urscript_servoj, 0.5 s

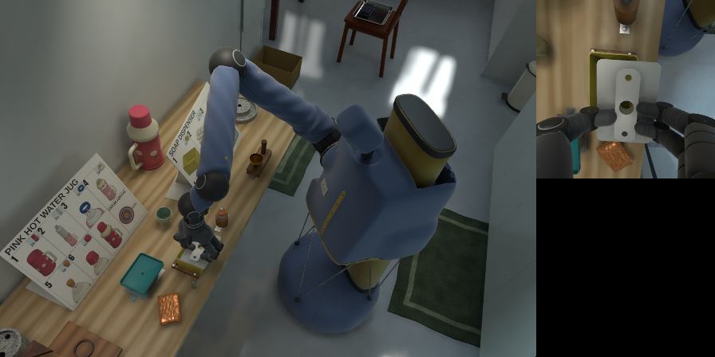R joints 134 7 -111 97 -69 42 38, 681 127 102, -1 1 -100, -79 62 1, 26, tips 0 -24 157, 15 24 159, -15 24 159. Torso joints 377. Camera 718 788 1296, -23 -59 -78, -96 28 6
servoj([2.3443, 0.1250, -1.9423, 1.6935, -1.2035, 0.7306, 0.6586])
rq_move(212)
set_thumb([0.000, -0.024, 0.157])
set_index([0.015, 0.024, 0.159])
set_middle([-0.015, 0.024, 0.159])
set_torso([0.377])

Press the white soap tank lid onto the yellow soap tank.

servoj([2.3212, 0.1629, -1.9686, 1.7192, -1.1987, 0.6943, 0.6565])
rq_move(236)
set_thumb([0.000, -0.010, 0.149])
set_index([0.015, 0.013, 0.154])
set_middle([-0.015, 0.013, 0.154])
